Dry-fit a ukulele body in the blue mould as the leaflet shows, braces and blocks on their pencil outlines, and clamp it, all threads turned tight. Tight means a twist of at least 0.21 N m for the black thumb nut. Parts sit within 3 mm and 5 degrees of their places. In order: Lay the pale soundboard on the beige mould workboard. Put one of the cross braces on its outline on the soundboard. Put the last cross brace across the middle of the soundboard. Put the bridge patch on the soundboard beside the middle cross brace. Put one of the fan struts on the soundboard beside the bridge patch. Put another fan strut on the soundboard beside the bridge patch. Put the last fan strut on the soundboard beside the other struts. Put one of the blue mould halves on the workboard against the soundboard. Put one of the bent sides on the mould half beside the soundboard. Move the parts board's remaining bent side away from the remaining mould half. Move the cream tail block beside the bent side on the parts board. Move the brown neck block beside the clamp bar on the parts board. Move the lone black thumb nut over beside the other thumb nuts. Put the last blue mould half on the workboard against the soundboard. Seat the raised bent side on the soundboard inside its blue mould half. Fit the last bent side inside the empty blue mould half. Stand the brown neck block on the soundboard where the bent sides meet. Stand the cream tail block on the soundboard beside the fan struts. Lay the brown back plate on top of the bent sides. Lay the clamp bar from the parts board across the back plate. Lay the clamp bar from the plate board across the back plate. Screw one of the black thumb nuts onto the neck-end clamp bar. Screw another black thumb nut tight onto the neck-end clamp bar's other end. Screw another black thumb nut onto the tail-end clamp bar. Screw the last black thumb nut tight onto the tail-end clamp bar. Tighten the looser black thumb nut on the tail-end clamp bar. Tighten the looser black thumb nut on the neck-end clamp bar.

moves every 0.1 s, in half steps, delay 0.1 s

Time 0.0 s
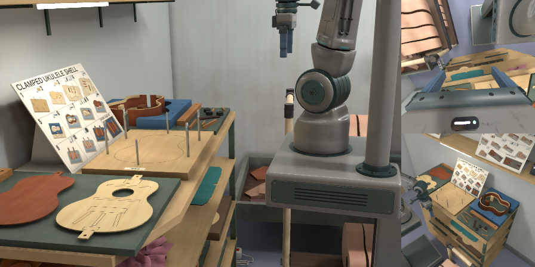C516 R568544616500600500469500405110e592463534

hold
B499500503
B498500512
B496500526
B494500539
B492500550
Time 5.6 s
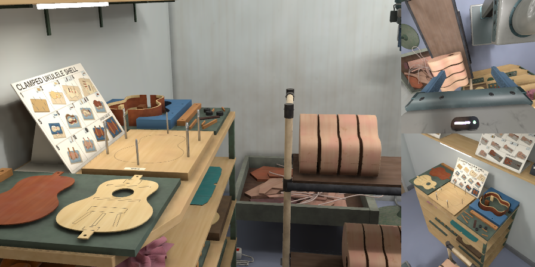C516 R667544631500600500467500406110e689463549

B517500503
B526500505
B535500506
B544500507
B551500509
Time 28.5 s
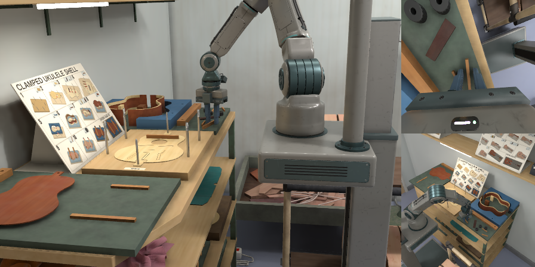C516 R507611660500600500589500453023e564487645

hold
hold
hold
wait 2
R497480494500504500500e508492491
R492460486500508500500e509480477
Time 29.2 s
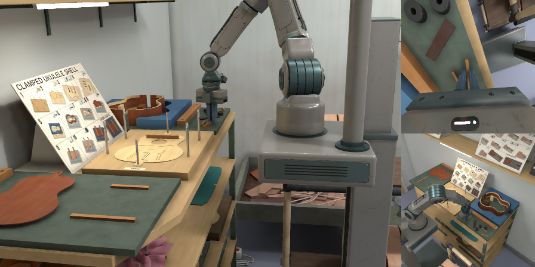C516 R507610660500600500588500452006e565486644

R478458462500520500500e491470464
R463464437500534500500e469468457
R452470419501542498500e457468450
R450472411500544500500
R446476409500546500500
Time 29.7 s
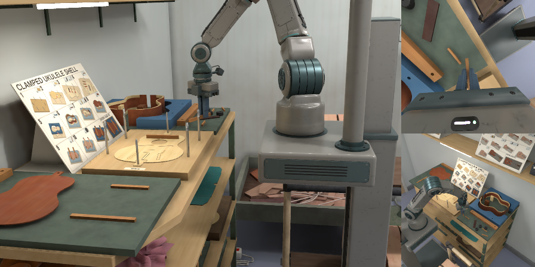C516 R497600643500600501569500428006e557478632

R446480409498548499500
R446486409498548499500
R447492407499548502500
R446500406499548502500
R445508408500548500500e442508469
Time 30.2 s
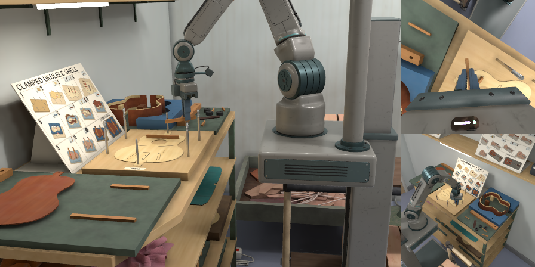C516 R482597618500600500530500405006e542475618

R446514409500548500500
R448516410500548500500
R451516414499546502500
R455516426499540502500
R469518450500528500500
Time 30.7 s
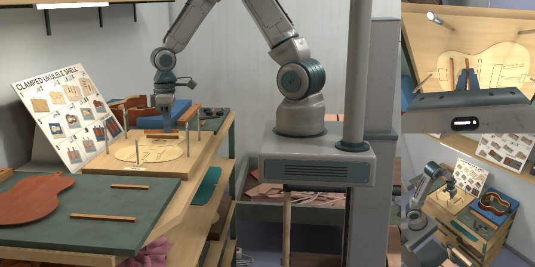C516 R468601594500600500487500401006e526478608

R484518472500514500500
R493510489499506502500
R499502497
hold
hold
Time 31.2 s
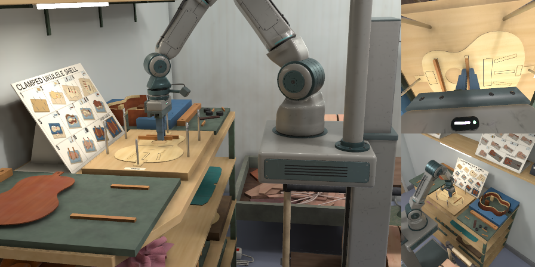C516 R465603591500600500480500402006e522480607

R500512500
R500524500
R500524500
R501516503
R502508501
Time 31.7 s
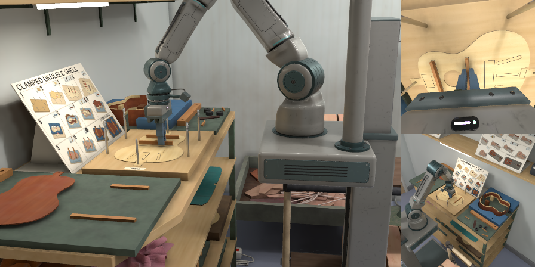C516 R465608591500600500480500402006e519482607

R500504500
hold
hold
R500500500500500500511
hold
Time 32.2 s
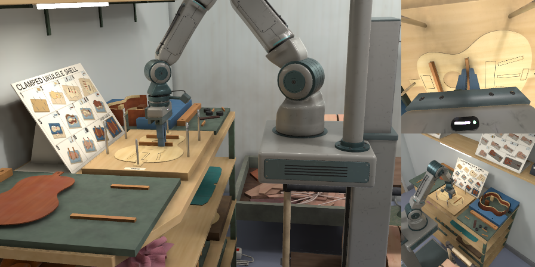C516 R465609591500600500480500402017e519482607

hold
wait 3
R501482503
R504466509500498500500
R512468530500494500500
R523480552500492500500e534488529
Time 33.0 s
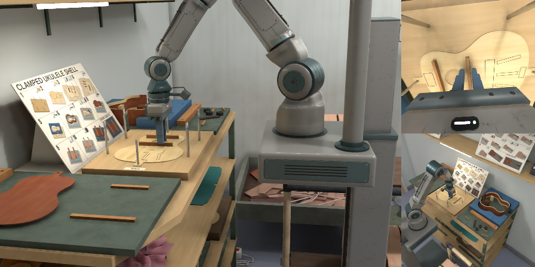C516 R466604592500600500482500402017e524479608

R531492574498488499500
R537496588500486500521
R538498594500484500500
R538500594500484500500
R539500596501484498500
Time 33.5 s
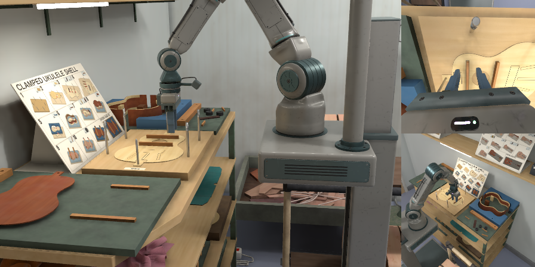C516 R475602614500600499494499400038e535478619

R540500595501486498500
R538502594500486500500e541508545
R538504594500484500500e543512546
R540504595500484500500e540512542
R540502595502484501500e539512541
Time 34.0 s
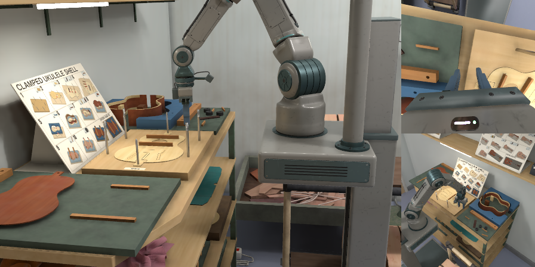C516 R487603640500600499509499400038e546480630

R538504594502486501500
R538506594500486500500
R538506594501484498500
R538506594501484498500
R537508588500486500500
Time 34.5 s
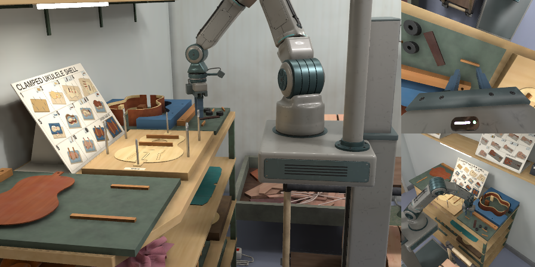C516 R498604666501600500524499403038e556485641

R533506582502488501500
R525504561502490501500
R516502537500494500500e518516520
R508500518
hold
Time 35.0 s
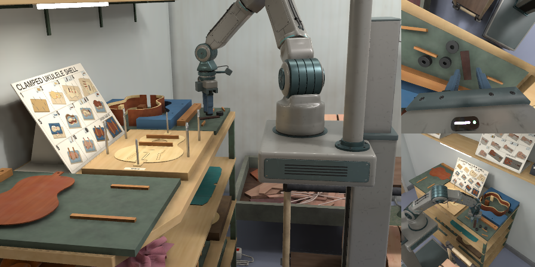C516 R505605682500600499532499405038e562490648

hold
R498500499
R500502500
R500514500
R498526499502498501500
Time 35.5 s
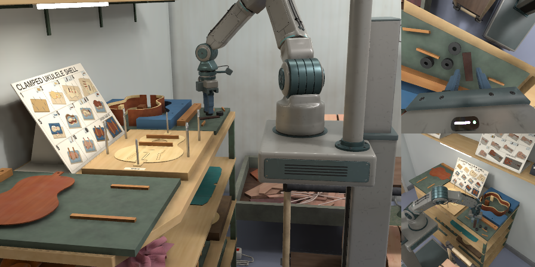C516 R505606683500600499532499405038e561491648

R498528499
R501524498500500500500
hold
R500504500
hold
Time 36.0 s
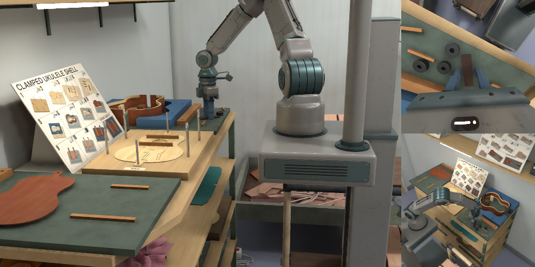C516 R505611683500600500533500406038e560493650

hold
R500498500500500500462
hold
R500500500
hold
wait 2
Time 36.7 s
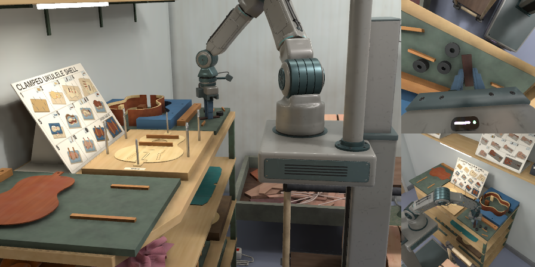C516 R505611683500600500533500406021e560493650

R500480500
R498458496
R491450476500504500500
R482452455500508500500
R469456434500510500500
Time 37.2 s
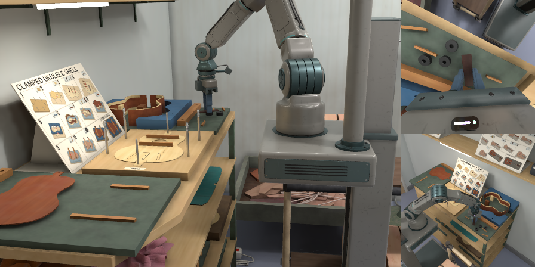C516 R503602678500600500530500405021e561486644

R462458418498512499500
R462460411498512499500e482468451
R462460411500512500500e485470450
R462462411500512500500
R460462410498514499500
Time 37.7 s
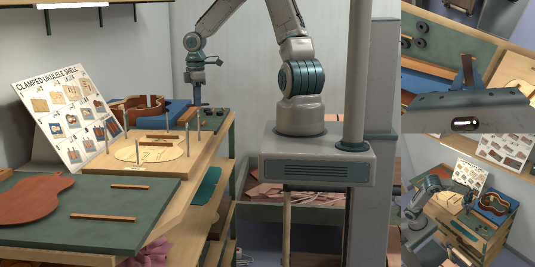C516 R492590654500600501519500402021e555477629

R460462410498514499500
R462462411500512500500
R460472410499512502500
R459486407499514502500
R459508407498514499500e466502483
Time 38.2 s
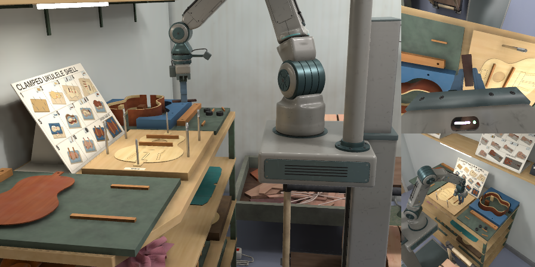C516 R480582629500600500506500400021e550471616

R458524409498512499500e455510495
R459534411500512500500e448514493
R460538410500514500500
R461538408500514500500
R460536410499512502500
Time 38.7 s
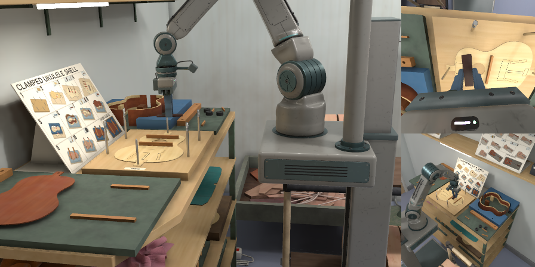C516 R469591604501600500493500400021e535475613

R461538412499512502500
R461538412499514502500
R463534416500512500500
R469532426500510500500e446526473
R480532451e461524484
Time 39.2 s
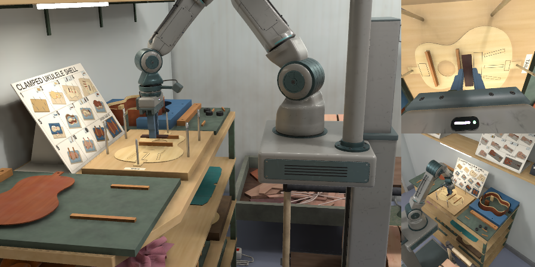C516 R458601581501600500482500402021e518482605

R490530478499504502500e474518492
R497516494
hold
R500500500
hold
R500502500
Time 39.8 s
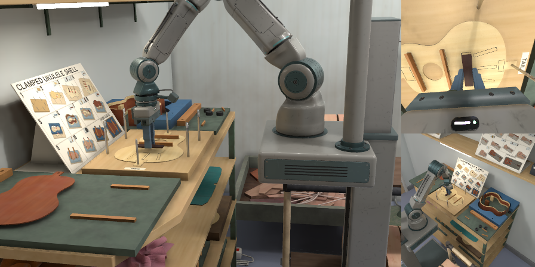C516 R457605578500600499480499402021e514485604

R502508501
R502514501
R500516500
R500514500
hold
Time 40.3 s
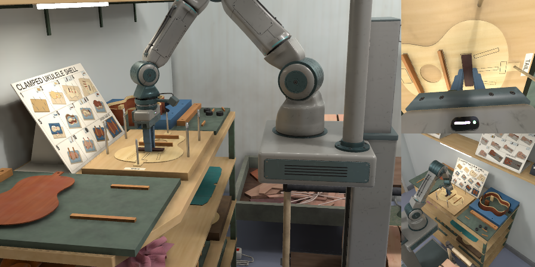C516 R457609578500600499480499402021e512486604

hold
hold
R500500500500498500511
hold
R500500500500500500500
hold
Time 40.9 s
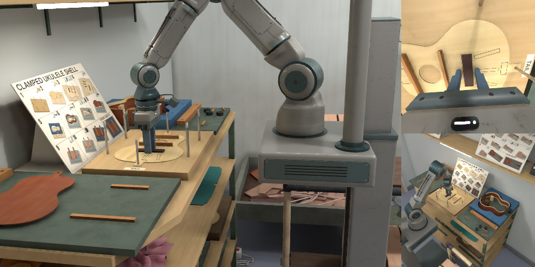C516 R457609578500600499481500402032e512487604

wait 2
R503482506500498500500
R507466516500492500500
R519468539500480500500
R531480562500466500500
R539486580500456500500
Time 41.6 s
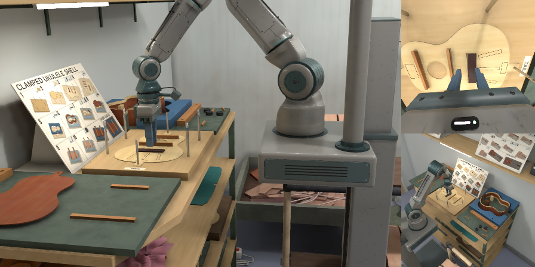C516 R459604582500600500488500401032e517483606

R544488588500452500490e552490558
R546492592500450500500
R546494592500450500500
R545496591501450498500
R545498591501448498500
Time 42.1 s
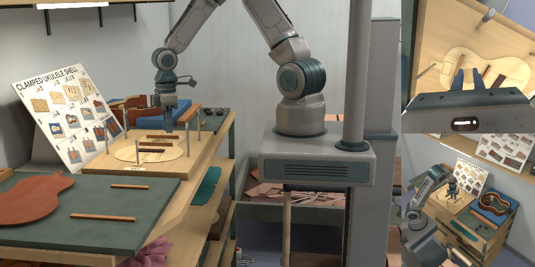C516 R472601608500600500537500407022e535480623

R546502592500448500500
R548504593500450500500e558510555
R545506593500450500500
R544508592500450500500
R545510591500450500500
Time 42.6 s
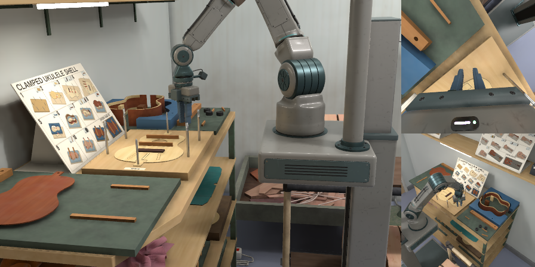C516 R485601634500600499576500435022e551483637

R546512589500450500500
R543512585500452500500
R538512578503456499500e549528540
R529508558503468499500
R518506536500480500500
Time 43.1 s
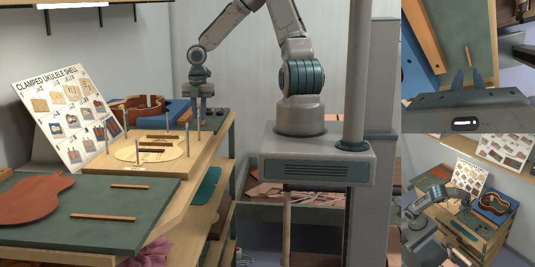C516 R497605656501600500597500474022e564490648

R508502518500490500500
hold
R500500500
hold
R500502500
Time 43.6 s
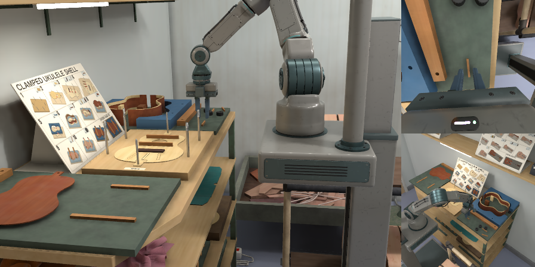C516 R499605660501600500598499480022e566491649

R500514500
R501528498
R499530497
R500522500
R500510500
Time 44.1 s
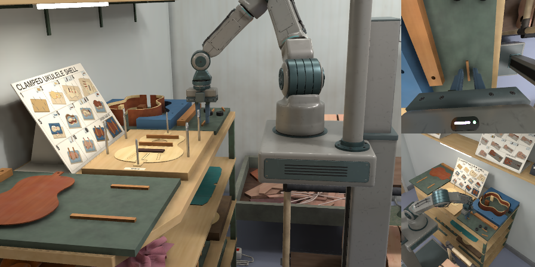C516 R499611660501600500598499480022e563494651

hold
hold
R500500500
R500500500500500500478
hold
hold
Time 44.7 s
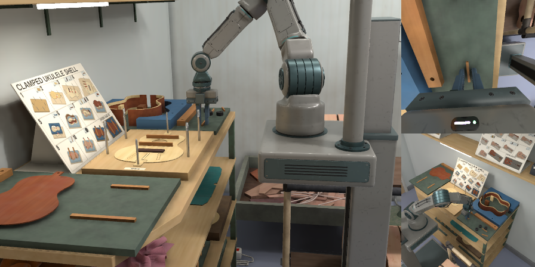C516 R499611660500600500598499480005e563494651

hold
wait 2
R497484494
R494468483500498500500
R485466454500496500500
R476476430500496500500
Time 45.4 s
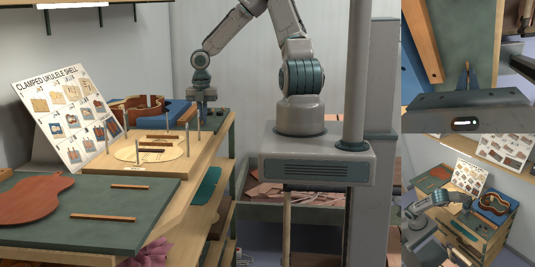C516 R498607657500600500598500481005e563490648

R468480412500494500500e470478471
R467480405500494500500e467480469
R468480403500494500500e462480469
R467482402500494500500
R465484401498494499500
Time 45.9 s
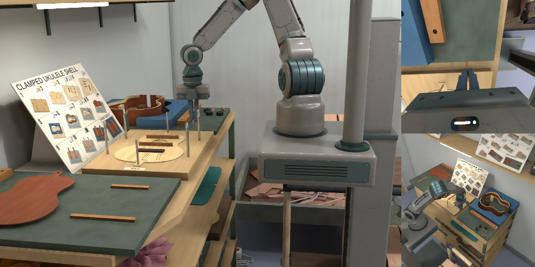C516 R489601632500600501599500486005e553484639

R465486401497494501500
R467488402499494502500
R467490402500494500500
R465494401500492500500e446506473
R465496401500492500500
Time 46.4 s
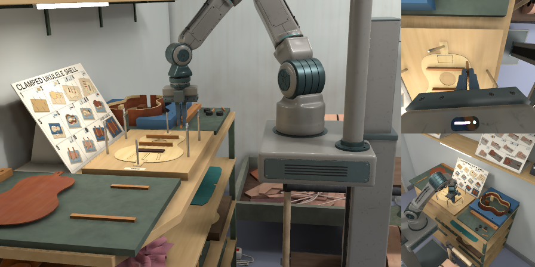C516 R479598605500600501600500492005e539482630

R467498402498494499500
R465498401498494499500
R465500401499494502500
R467502405499494502500
R471510414500494500500e441522466
